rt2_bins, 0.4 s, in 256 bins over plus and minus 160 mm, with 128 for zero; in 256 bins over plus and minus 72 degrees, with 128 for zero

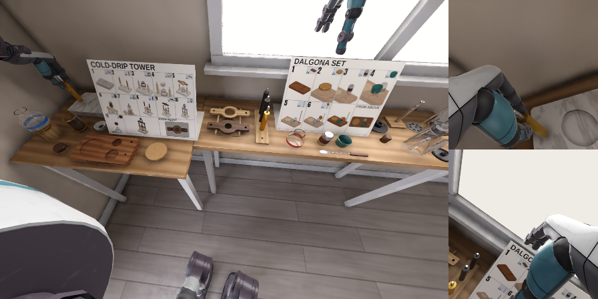R 781 -78 383, -1 1 -100, 94 34 0, 119, tips 21 -14 152, 30 130 154, 6 130 155. L 562 964 137, 0 1 -100, -87 -50 0, 6, tips 20 -40 153, 24 -76 154, 9 -56 79. Base. Camera 220 25 551, 52 19 -83, 35 -94 0

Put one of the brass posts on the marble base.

0 128 128 128 128 128 128 0 128 128 128 128 128 128 128 128 128 128 127 128 128 128 96 255 128 131 129 128 126 129 128 128 128 128 128 128
